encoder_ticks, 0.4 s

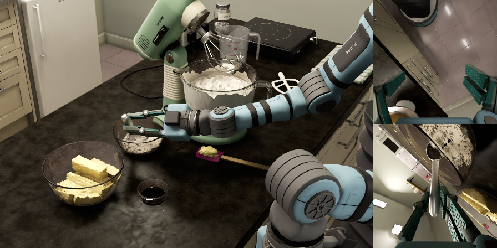R joints 13 24 66 -62 -27 48, 536 -519 110, 79 -59 -17, 35 66 -67, 23. L joints 69 0 46 0 -115 0, 552 212 230, 0 0 -100, 0 100 0, 120. Torso joints 415. Camera 826 568 809, -31 -79 -53, -93 37 0
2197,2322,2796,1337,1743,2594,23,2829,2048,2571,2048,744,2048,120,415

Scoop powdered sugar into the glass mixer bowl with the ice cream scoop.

2251,2356,2864,1832,1590,2093,1,2829,2048,2571,2048,744,2048,120,415
